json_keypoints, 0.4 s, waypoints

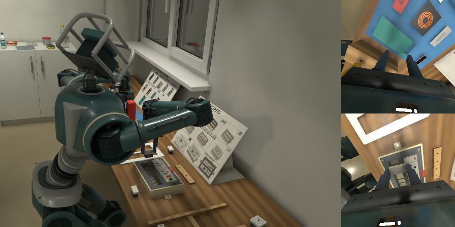R 287 29 112, 1 0 -100, 100 -7 1, 44. L 299 457 117, 0 0 -100, 91 41 0, 48. Base. Camera -194 -1115 814, 41 83 -38, 91 -41 9
{"right": {"points": [285.7, 29.6, 231.6, 254.7, 31.5, 111.4, 318.4, 27.0, 111.8]}, "left": {"points": [299.0, 457.4, 236.9, 329.7, 470.8, 116.8, 267.9, 442.9, 117.0]}, "base": [0.0, 0.0, 0.000]}

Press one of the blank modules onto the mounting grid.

{"right": {"points": [271.7, 26.9, 211.7, 244.6, 26.8, 91.9, 297.4, 26.8, 91.6]}, "left": {"points": [299.2, 457.4, 237.0, 329.9, 470.8, 116.9, 268.1, 442.9, 117.1]}, "base": [0.1, 0.0, 0.000]}
